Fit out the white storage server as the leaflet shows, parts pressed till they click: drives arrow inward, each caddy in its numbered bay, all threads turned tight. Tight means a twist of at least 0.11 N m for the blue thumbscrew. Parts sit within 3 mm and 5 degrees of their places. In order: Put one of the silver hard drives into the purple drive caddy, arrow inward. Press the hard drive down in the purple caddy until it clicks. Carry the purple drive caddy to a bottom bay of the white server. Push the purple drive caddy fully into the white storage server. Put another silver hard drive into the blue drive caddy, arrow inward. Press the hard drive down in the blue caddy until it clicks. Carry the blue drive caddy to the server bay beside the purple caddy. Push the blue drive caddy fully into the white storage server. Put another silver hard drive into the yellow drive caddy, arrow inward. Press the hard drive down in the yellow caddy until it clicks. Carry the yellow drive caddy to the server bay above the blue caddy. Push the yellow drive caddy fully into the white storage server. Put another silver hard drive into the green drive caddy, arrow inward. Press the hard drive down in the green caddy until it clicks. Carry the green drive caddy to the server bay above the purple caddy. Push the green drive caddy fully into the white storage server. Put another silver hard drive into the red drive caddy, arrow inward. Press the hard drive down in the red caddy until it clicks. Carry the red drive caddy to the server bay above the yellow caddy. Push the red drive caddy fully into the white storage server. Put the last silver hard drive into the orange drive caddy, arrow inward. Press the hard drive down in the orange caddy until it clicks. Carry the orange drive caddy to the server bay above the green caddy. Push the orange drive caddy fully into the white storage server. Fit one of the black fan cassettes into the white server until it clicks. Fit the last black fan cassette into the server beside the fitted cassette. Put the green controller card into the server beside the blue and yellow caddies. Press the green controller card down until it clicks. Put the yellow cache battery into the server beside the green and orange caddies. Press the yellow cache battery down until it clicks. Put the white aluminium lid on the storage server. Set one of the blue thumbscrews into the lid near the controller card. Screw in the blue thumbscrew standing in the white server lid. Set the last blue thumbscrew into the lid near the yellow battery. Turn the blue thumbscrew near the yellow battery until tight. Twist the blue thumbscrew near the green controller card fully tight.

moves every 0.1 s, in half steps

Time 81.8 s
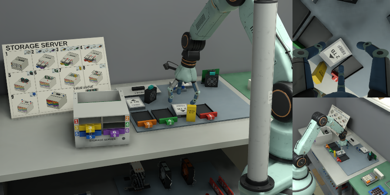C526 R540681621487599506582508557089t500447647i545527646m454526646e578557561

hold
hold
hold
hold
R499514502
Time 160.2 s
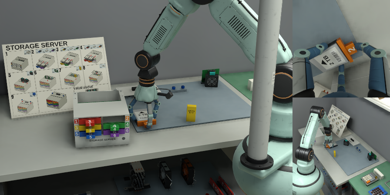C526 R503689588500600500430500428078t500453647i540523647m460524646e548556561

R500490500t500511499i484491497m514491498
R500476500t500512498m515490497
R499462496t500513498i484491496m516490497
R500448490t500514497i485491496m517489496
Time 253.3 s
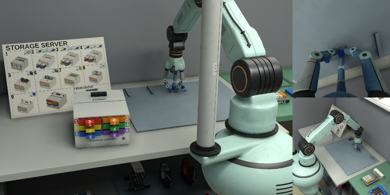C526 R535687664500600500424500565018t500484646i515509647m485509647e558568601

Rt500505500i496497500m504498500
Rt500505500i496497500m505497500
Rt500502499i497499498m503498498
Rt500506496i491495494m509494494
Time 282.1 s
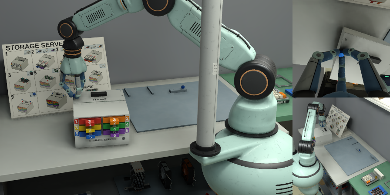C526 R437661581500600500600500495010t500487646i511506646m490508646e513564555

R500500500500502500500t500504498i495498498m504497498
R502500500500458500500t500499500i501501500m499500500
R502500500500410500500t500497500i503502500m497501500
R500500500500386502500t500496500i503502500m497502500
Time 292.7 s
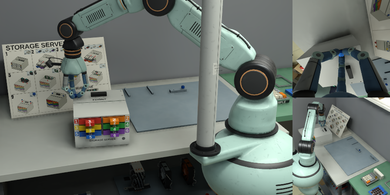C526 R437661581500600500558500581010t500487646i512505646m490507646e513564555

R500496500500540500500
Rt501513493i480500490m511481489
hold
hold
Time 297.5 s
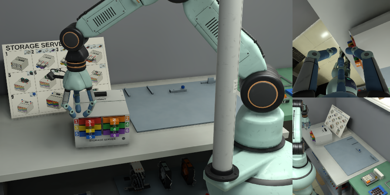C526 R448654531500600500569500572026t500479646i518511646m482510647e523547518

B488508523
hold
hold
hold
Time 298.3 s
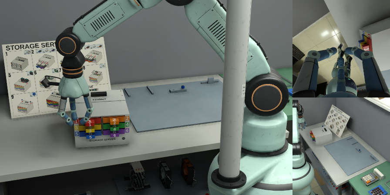C526 R447654518500600500565500576026t500479646i518511646m482510647e523547512

R515506501502498500500t500495500i505503500m495503500
R533516500504496501500t500483500i515508500m485509500
R562526501509492502500t500472500i525514500m475515500
R585536504515488503500t500467500i529517500m471517500
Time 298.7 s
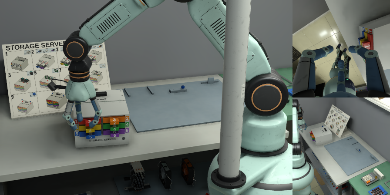C526 R452656518500600502563499578045t500468646i526515647m474515647e526544511

R600542504517486502500t500477500
R606546503516486500500
R604546503516486500500
R594542504516486500500i502501500
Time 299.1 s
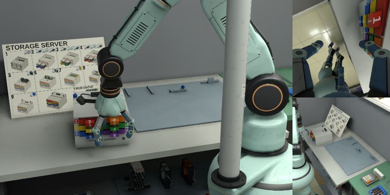C526 R477667520497599515553489584102t500441647i551530646m449530647e535537509

R565528507512490499500
R533514510506496499500
R515508509
hold
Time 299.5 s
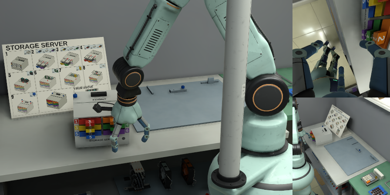C526 R486671521496598520549484586103t500440647i552530647m449530647e537536509

hold
hold
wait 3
R499500502
hold
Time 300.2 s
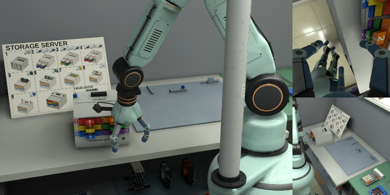C526 R486671521496598521549484586103t500440647i552530647m449530647e537536509

hold
hold
R493496506
R484494512
R487496515
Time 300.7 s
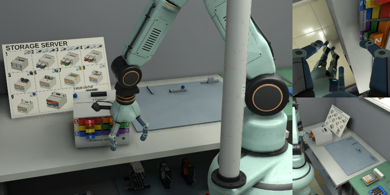C526 R485670522496598520549484586103t500440647i552530647m449530647e536536509

R494498516
R496500515
R497500515
R498500509
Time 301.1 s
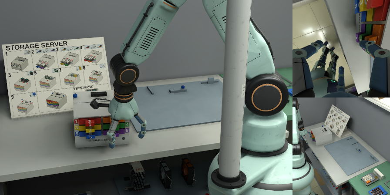C526 R484670526496598520549484586103t500440647i551530647m449530647e536537511

hold
hold
Ri502501500
hold
Ri503502500
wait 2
R503500487t500512500i491495500m510494500
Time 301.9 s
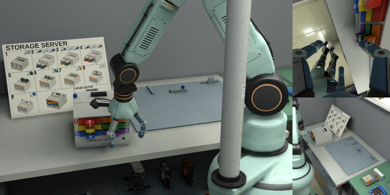C526 R483670526496598521549484586103t500440647i551529647m449530647e536537511

R507496478500498500500i490495500
R513476495500490498500t500511500m510494500
R523458525499480494500t500505500i490494500m510494500
R532452562498470492500t500503500i490494500m510494500
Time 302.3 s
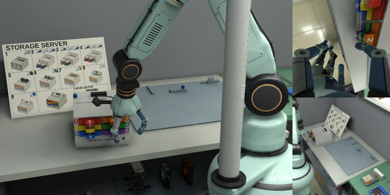C526 R485666525496598520544483588080t500452647i542525647m458524647e541534511

R538456589498462490500t500511500i490494500m510494500
R541468601498456490500t500512500i489494500m511494500
R544482605498452490500t500512500i489493500m511494500
R545494606498452490500t500512500i489493500m511494500
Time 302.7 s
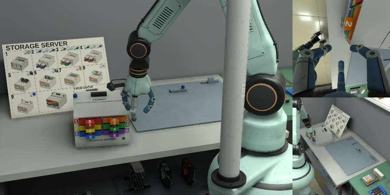C526 R495658547497599517511484598051t500465647i528516647m472516647e552530517

R545502606498452490500t500512500i490494500m510494500
R545508608498450492500t500511500i494497500m505497500
R543514607498450492500t500505500m504498500
R543520607498450492500t500502499i496498498m504498498
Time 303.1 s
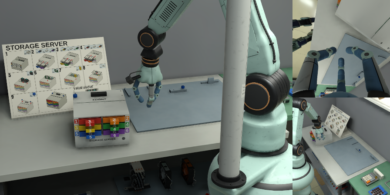C526 R505659571497599513474487596029t500478647i519511647m481511647e553532527

R545524606498452492500t500501500i499499500m501499500
R545524606498452492500
R542524605499452494500i501500500
R543524607499452494500
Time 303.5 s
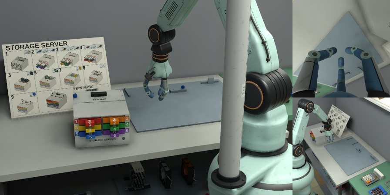C526 R515665594498600510442491581026t500478647i518510647m482510647e553538541

R544524605499452494500
R544524605499452494500
R542524605499452496500
R542524605499450496500
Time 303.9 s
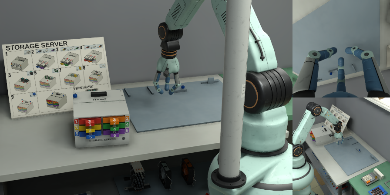C526 R524669614499600507419495559026t500479647i518510646m482510647e554547556

R542524605499452496500
R545524606499452496500
R543522607497452497500
R542522605498452499500
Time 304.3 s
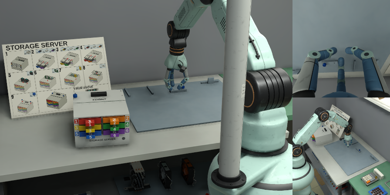C526 R535675640500600503403499522026t500479647i518510646m482510647e558560571

R543524607498452499500
R541524599500454498500
R539522591500458498500
R527514568500470498500
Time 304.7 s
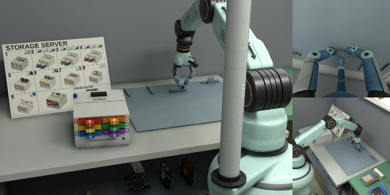C526 R544680661500600500401500488026t500479647i518510646m482510647e562580584

R517508543500480500500
R507502521502490500500
hold
hold
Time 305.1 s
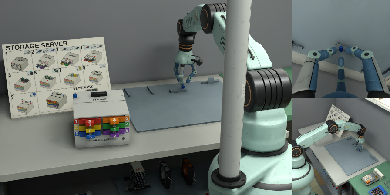C526 R547681667500600500402500479026t500479647i518510646m482510647e564587587

hold
hold
R501510498
R501520498499500502500
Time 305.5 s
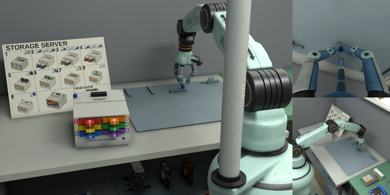C526 R546681667501600501402501479026t500479647i518510646m482510647e564587587

R502524500
R500520500500500500500
R500516500
R500514500
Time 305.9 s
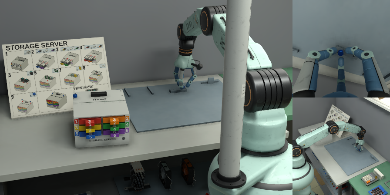C526 R547687667500600500402500479026t500479647i518510646m482510647e564589588

hold
hold
hold
Rt500505500i496498500m505497500
hold
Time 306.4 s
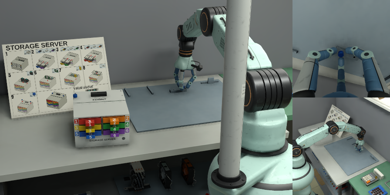C526 R547688667500600500402500479025t500479647i518510646m482510647e564590588

Rt500505500m505497500
Rt500505500i496498500m505497499
Rt500505500i496498501m505497500
Rt500503500i496498500m503499500
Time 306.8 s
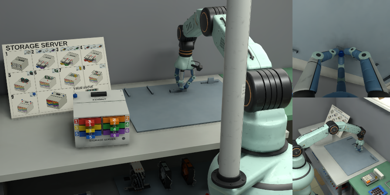C526 R547687667500600500402500479014t500485647i513508647m488507647e564590588

Rt500500499i495497500m501500500
Rt500505497i495497497m506496496
R500502500t500510495i490494494m512492493
Rt500512495i489494493m514492492
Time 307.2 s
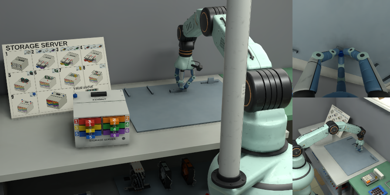C526 R547688667500600500402500479011t500486647i512507647m488507647e564590588

hold
Rt500510496
hold
hold
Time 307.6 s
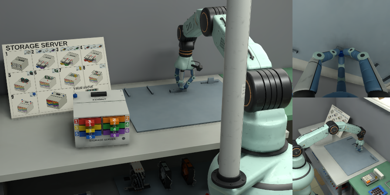C526 R547688667500600500402500479010t500487647i512507647m489507647e564590588

R500488500
R497476497500498500500
R486472483500488500500
R471472466500476500500
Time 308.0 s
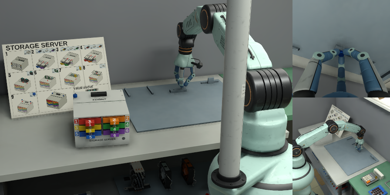C526 R546684666500600500403500477011t500487647i512507647m489507647e563586587

R453470443500462500500m512491492
R437470427500448500500
R430468416500442500500
R430468416500442500500m512491493
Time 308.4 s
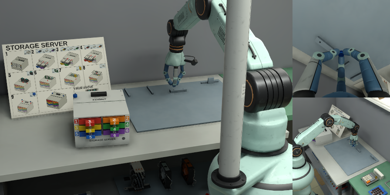C526 R535678653500600500415500447010t500487647i512507647m489507647e557571578

R428468415500438500500t500510495
R428468415498438500500t500511494i487493492m514490492
R428468415498440500500t500510495i489493493m512491493
R429468419498442500500t500511495i488492493m514490492
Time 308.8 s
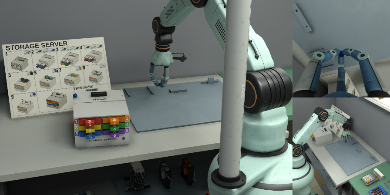C526 R517670632500600501452500412010t500487647i511507646m488507647e550559567

R428468417500440500500t500510496i490493494m513491493
R430470416500442500500t500511495i488493493m514491492
R430468416498440500500t500510495i489494494m512492492
R428468417498440500500
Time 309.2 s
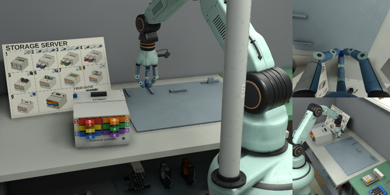C526 R501663614500600501496501400010t500487647i511506646m489506647e544551555

R428468417498440500500t500512494i488493493m514491491
R428468417500440500500t500510495i490494494m512491493
R433472420500444500500
R439480426498448500500
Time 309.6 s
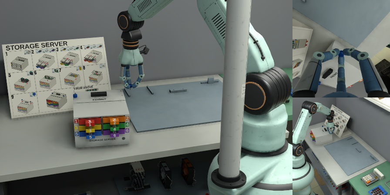C526 R487657598500600501535501406010t500487647i511507646m488506647e539547545

R454492447498462500500
R472502468498478500500
R486504485498488500500
hold
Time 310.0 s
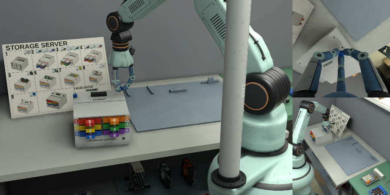C526 R478656588500600500558500418010t500487647i511507646m488506647e537547541

hold
hold
hold
R505508503
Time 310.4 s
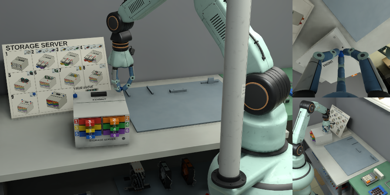C526 R479656588500600500558500418010t500487647i511507646m488506647e537547541

R511514503
R509516504
R502512501
R500512500
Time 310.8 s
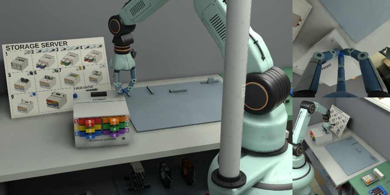C526 R480659588500600499558500418010t500487647i511507646m488506647e536547542

R500510500
R500506500
R500502500
hold
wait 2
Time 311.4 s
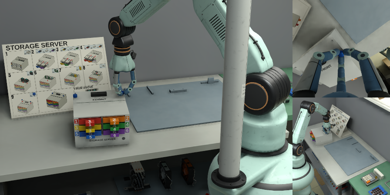C526 R480660588500600500558500418010t500487647i511507646m488507647e536548543

R500502500500524500500
R500502500500550500500
R500502500500578500500t499510495i489493494m513490492
R500502500500600500500t499512494i488492492m515489490
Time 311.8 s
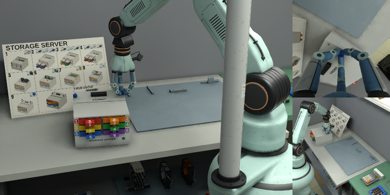C526 R480660588500600500517500401010t500487647i511507646m488507647e536548542

R500502500500612498500t499513493i486491491m516489489
R500502502500614498500t499514493i485491491m517488489
R500502502500614498500t499513493
R502502500500612500500t499513493
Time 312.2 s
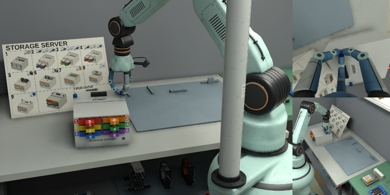C526 R480660588500600500436500423010t500487646i511507646m489507647e536548542

R502502500500610500500
R500502502500612498500
R500502502498612499500
R502502500500612500500
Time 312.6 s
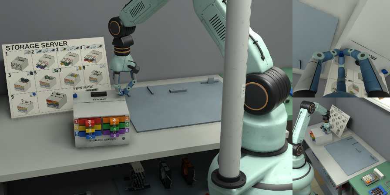C526 R480660588500600500400500496010t500487646i512507646m489507647e536548543

R502502501500612500500
R500502502500614500500
R500502502500612500500
R502502500500614500500
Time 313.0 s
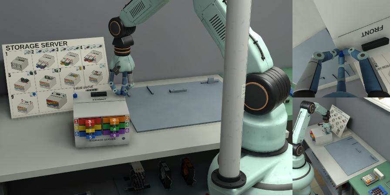C526 R480660588500600500431499572010t500487646i512506646m489507647e536548542

R502502500498612499500
R500502502498614499500
R500502502500614500500
R502502500500614500500
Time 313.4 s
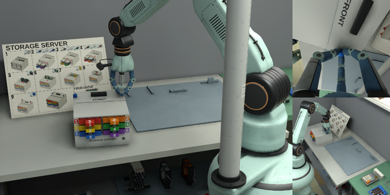C526 R480660588500600500498500600010t500487647i512506646m490507646e536548543

R502502500500614500500t499514493i484492491m515487490
R500504500500614498500
R500504500500612498500
R500502502500614500500
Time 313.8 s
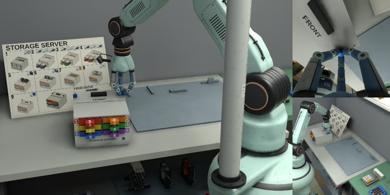C526 R480660588500600500581500558010t500487647i512506646m489506647e536548543

R500504502500614500500
R500504500500612500500
R500504500500612498500
R500504502500604498500
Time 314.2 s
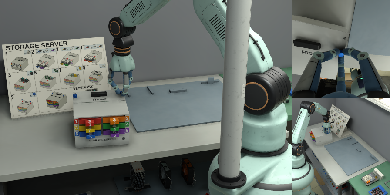C526 R480660588500600500598500479010t500487647i511506646m489506647e536548543

R500504502500566500500
R500504502500526500500
hold
hold
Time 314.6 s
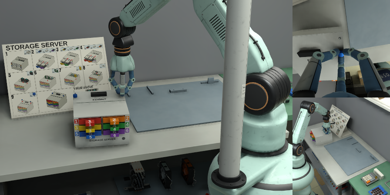C526 R480660588500600500591500459010t500487647i511506646m489506647e536548543

R500504502500504500500t499510495i489494494m512490492
R500504502500500500500t500504499i496498498m504497498
R500504502500458500500t500499500i501500500m499500500
R500504500500408500500t500497500i503502500m498501500
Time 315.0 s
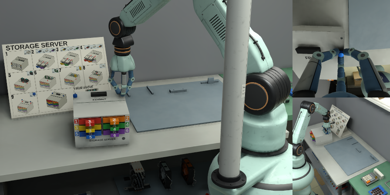C526 R480660588500600500598500478013t500485647i512507646m487506647e536548543

R500504500500386500500t500495500i505502500m497503500
R500502500500380502500
R500500500500382502500i502501500
R500500500500384502500
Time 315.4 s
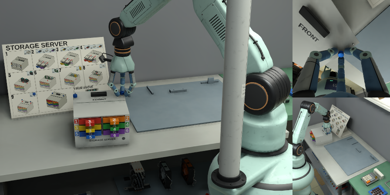C526 R480661588500600500578500562021t500481647i516509646m484509647e536548543

R500500500500380500500m498501499
R500500500500380500500m499501499
R500500500500384502500i501501500
R500500500500384502500
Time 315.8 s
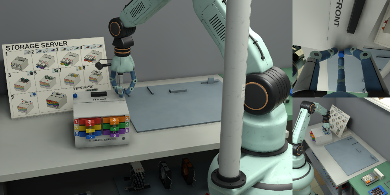C526 R480661588500600500501500600022t500481647i516509646m483510646e536548543

R500500500500382500500
R500500500500380500500
R500500500500384502500
R500500500500382502500
